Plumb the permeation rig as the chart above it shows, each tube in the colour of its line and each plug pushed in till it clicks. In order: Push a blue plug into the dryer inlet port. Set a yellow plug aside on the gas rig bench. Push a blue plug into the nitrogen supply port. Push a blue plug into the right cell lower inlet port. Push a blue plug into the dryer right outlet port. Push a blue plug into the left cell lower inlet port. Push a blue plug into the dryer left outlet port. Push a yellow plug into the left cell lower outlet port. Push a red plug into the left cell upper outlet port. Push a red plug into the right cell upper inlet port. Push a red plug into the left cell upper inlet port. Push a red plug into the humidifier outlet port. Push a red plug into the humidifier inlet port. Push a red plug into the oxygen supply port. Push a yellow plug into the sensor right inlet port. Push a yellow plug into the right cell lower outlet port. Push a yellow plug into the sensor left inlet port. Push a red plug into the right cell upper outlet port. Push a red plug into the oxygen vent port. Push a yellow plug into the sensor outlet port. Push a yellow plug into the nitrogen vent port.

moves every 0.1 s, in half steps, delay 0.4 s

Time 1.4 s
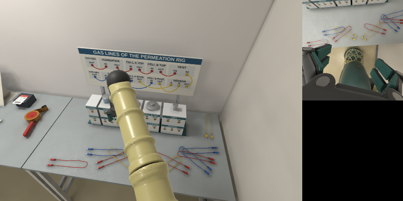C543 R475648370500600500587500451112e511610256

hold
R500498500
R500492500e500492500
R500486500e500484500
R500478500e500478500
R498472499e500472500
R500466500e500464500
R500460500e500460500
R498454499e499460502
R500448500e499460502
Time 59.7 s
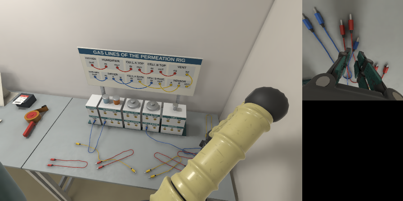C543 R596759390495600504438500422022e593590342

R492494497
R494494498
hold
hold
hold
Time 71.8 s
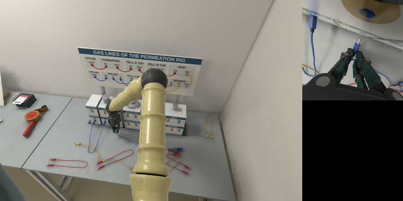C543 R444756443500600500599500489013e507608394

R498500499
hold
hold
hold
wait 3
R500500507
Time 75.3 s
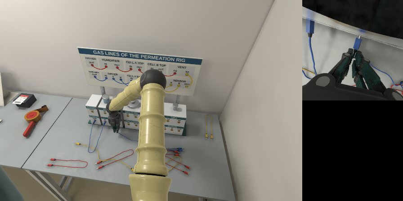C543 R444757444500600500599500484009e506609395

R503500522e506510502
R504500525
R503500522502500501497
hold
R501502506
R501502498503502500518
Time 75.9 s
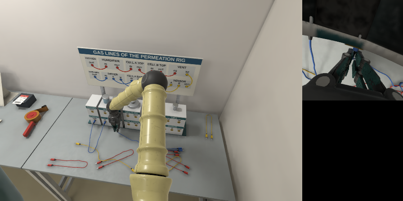C543 R444757446500600499599500485009e508611395

R501502496
hold
hold
hold
R497500498
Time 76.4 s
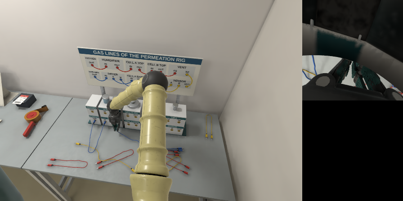C543 R444757447500600500599500484008e508611395

hold
hold
hold
R503498500
hold
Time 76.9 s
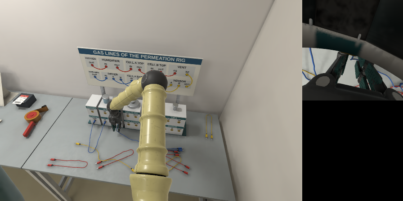C543 R444757446500600500599500484026e508610395

R503500500
hold
hold
hold
R498498499500500500496
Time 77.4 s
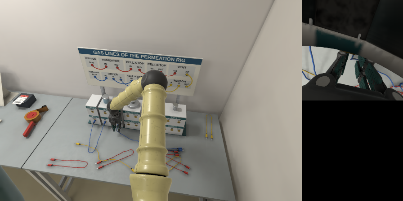C543 R444757446500600500599500484026e508610395

hold
hold
R500500500
R501496496
R498490489
R501482478
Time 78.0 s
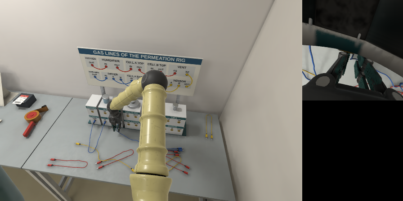C543 R444757446500600500599500484022e508610395

R509474467500504500500
R530472460500512500500e526460485
R554476460500520500500
R580486465498526499500
R597494470498530499500e554466480
R609498473498534499500e563472479
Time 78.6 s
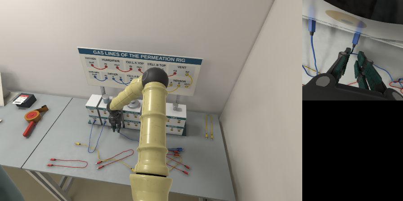C543 R445754442500600500599500483022e509605393

R613498474497538500500e562472476
R613498474500536500500e561474475
R615500475498536499500
R612500476498536499500
R614500477498538499500e559482471
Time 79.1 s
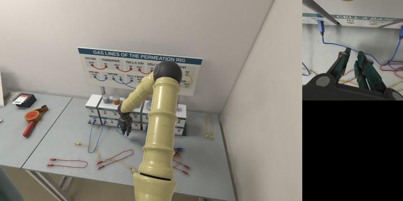C543 R468750433500600500591500458022e522594388

R614502477498536499500e561488471
R615506478500536500500e560492472
R615508478501536498500e557494473
R614510480500536497500e557500473
R613512479498536499500e559504471
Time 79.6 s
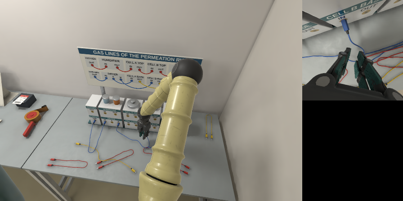C543 R499750426500600500571500429022e539588380

R617512479498536499500e560506469
R617512479498536499500e561508468
R616512481501536498500e562510466
R614514480501536498500e560514465
R610514482500534500500e558516465
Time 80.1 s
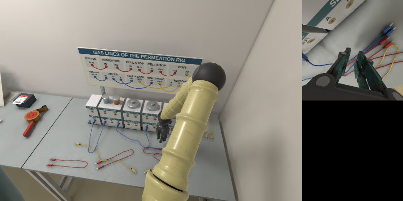C543 R531752419499600500542500409022e557587371

R595516483498528499500e547518473
R574516487500522497500e534518480
R546516492500516497500
R521512495
R506504499501502498500
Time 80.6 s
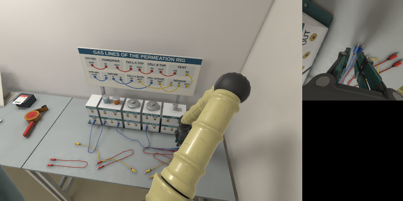C543 R563756414499600500510500400022e575591361

R498500499
hold
hold
hold
hold
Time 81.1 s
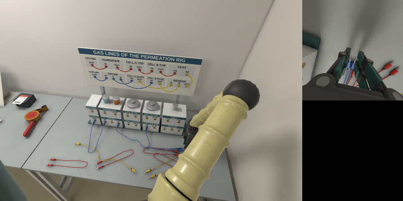C543 R575760411500600500497500400022e581594358

hold
hold
hold
R496498499
R493498500
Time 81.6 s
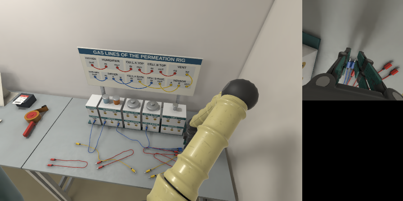C543 R575760411500600500497500400022e581594358

R496498499
hold
hold
hold
hold
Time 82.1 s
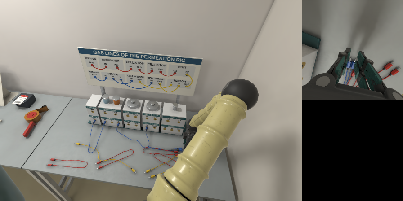C543 R575760411500600500497500400022e580594358

hold
R504508508500498500500
R511518516
R515530521500496500500
R515534523500496500500
R507532515500498500500
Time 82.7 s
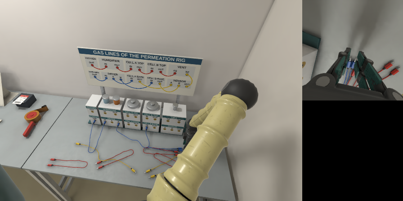C543 R574760411500600500497500400022e580594358

R495522504
R483510500
R477502498e490500510
R473498500e492500507
R474496498e488498509
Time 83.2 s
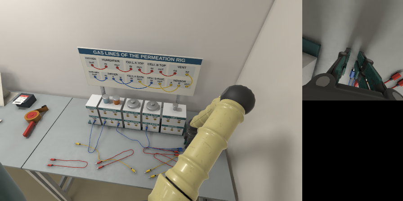C543 R578768416500600499500499400022e583603361

R480496497
R484496498
R491492498
R497486498
R489480494
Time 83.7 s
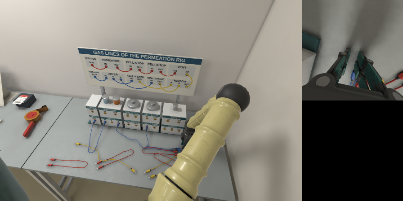C543 R573770417500600500500500400022e579603364

R473474490
R451472486
R434478481e455468517
R428482477e453474520
R432486477
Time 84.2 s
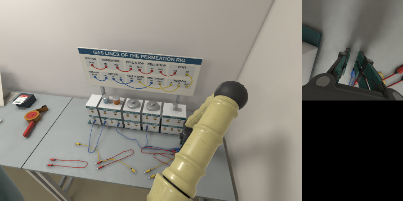C543 R570767416500600500500500400022e577600364

R450490483
R473496490
R491498496
hold
R502502501
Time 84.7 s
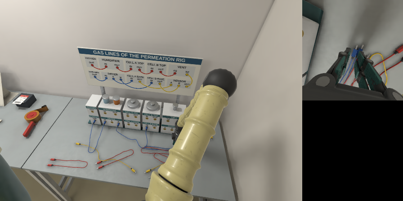C543 R554762412500600500500500400022e562590370

hold
R493496500
R494496498
hold
R501500498
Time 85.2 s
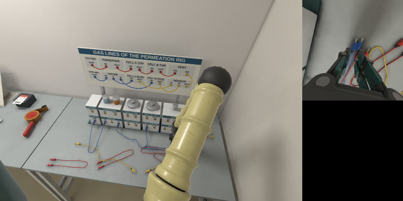C543 R551762410500600500500500400022e560590371

hold
hold
R500500500
R500498500
R501498498
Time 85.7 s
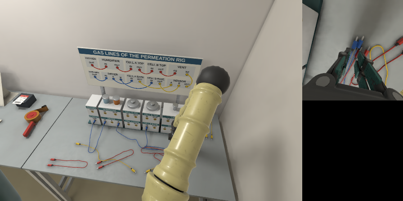C543 R550761410500600500500500400022e560590371

hold
hold
hold
hold
hold
